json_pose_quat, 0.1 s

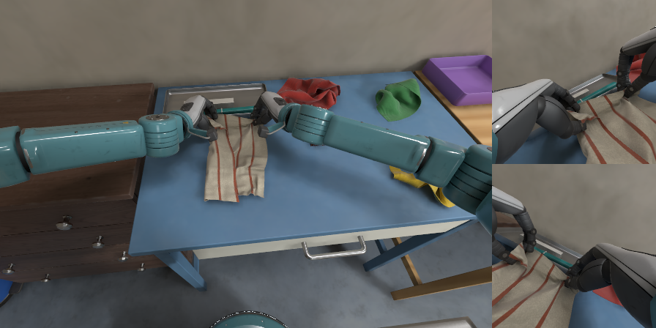R 650 -83 809, 32 38 -87, 94 0 35, 0, tips 15 41 125, 23 51 126, 4 47 125. L 647 37 813, 32 -37 -87, -94 0 -34, 23, tips 15 -27 124, 21 -66 125, 4 -65 125. Base. Head -6 54. Camera 179 -7 1261, 58 -6 -81, -10 -99 0
{"right": {"position": [0.650, -0.083, 0.809], "rotation": [0.012, -0.659, -0.708, -0.255], "gripper": 0.000, "thumb": [0.015, 0.041, 0.125], "index": [0.023, 0.051, 0.126], "middle": [0.004, 0.047, 0.125]}, "left": {"position": [0.647, 0.037, 0.813], "rotation": [0.012, 0.659, -0.708, 0.253], "gripper": 0.023, "thumb": [0.015, -0.027, 0.124], "index": [0.021, -0.066, 0.125], "middle": [0.004, -0.065, 0.125]}, "base": [0.000, 0.000, 0.000], "head": [-0.100, 0.948]}

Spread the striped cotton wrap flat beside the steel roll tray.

{"right": {"thumb": [0.017, 0.060, 0.118], "index": [0.020, 0.039, 0.121], "middle": [0.005, 0.042, 0.122]}, "left": {"position": [0.645, 0.039, 0.819], "rotation": [0.018, 0.662, -0.708, 0.246], "gripper": 0.027, "thumb": [0.015, -0.025, 0.124], "index": [0.021, -0.068, 0.125], "middle": [0.004, -0.068, 0.125]}}
